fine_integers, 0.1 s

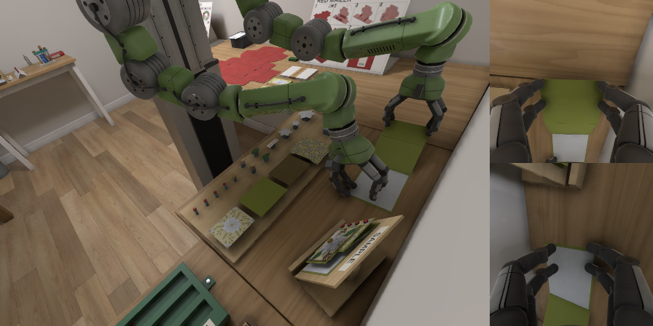R 609 -17 828, 41 -3 -91, -91 -9 -40, 44, tips 18 -30 146, 18 30 146, -18 29 146, -18 -30 146. L 608 262 854, 0 0 -100, 100 8 0, 80, tips 18 46 147, 18 -49 147, -18 -50 147, -18 53 147. Base. Camera 731 -429 1312, -60 43 -67, 70 69 -18
60859,-1715,82769,-20959,19177,-4765,4434,1842,-3045,14632,1842,2989,14627,-1842,2914,14637,-1842,-2993,14627,60806,26199,85363,21313,23064,21,7995,1842,4649,14676,1842,-4946,14734,-1842,-4963,14720,-1842,5283,14664,0,0,0

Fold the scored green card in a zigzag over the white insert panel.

60779,-1803,82354,-20988,19189,-4817,4496,1842,-3103,14633,1842,3020,14633,-1842,3914,14835,-1842,-3025,14632,60909,24689,87563,21305,23080,-20,6498,1842,4628,14677,1842,-4410,14749,-1842,-4380,14739,-1842,4412,14737,12,17,1
